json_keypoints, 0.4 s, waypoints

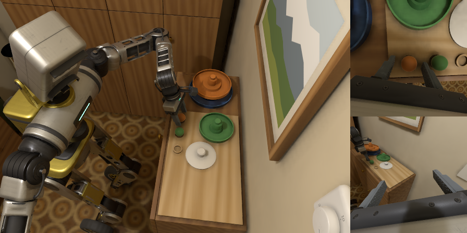R 352 -382 286, 66 71 -25, 73 -53 42, 110. L 394 193 35, 29 -2 -96, -9 -100 0, 62. Base. Camera 522 -406 881, -14 57 -81, 97 26 1
{"right": {"points": [273.2, -466.9, 316.3, 304.8, -347.4, 258.3, 400.1, -416.6, 313.3]}, "left": {"points": [359.9, 195.7, 149.6, 390.7, 151.8, 34.6, 397.9, 233.9, 34.8]}, "base": [0.0, 0.0, 0.000]}

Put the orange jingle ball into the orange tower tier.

{"left": {"points": [359.9, 195.8, 149.4, 392.8, 174.7, 34.5, 396.0, 211.3, 34.6]}, "base": [0.1, 0.0, 0.000]}
